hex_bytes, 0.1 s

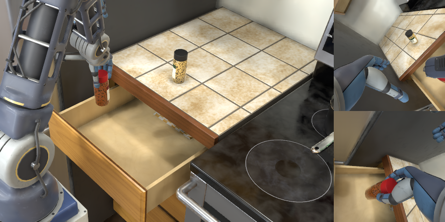R -155 755 1062, 1 100 0, 13 0 99, 37, tips 13 13 104, 17 61 105, 4 63 105, -11 56 102. L -185 610 1148, 0 100 0, -72 0 -69, 81, tips 13 10 103, 18 -89 104, 3 -89 105, -11 -90 102. Camera 1742, 3 63 77, 100 -5 0

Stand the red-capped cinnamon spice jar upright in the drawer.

8697E98DA8017F6722BAD800800800800800800800800800800800800800800800800800800000800800800800800800800800800800800800
